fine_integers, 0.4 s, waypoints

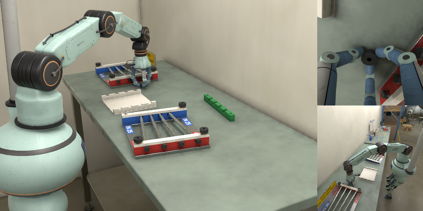R 527 449 16, 1 0 -100, 18 98 0, 24, tips 0 -21 146, 17 10 146, -17 10 146. Base. Camera -149 -1251 623, 38 85 -37, 91 -42 -4
52745,44897,1650,2886,31218,44,2417,0,-2111,14596,1693,966,14614,-1711,966,14600,0,0,0

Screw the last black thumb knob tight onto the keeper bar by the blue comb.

52397,44290,5070,2341,31263,47,917,0,-1504,14366,859,484,14252,-907,459,14195,-5,12,3
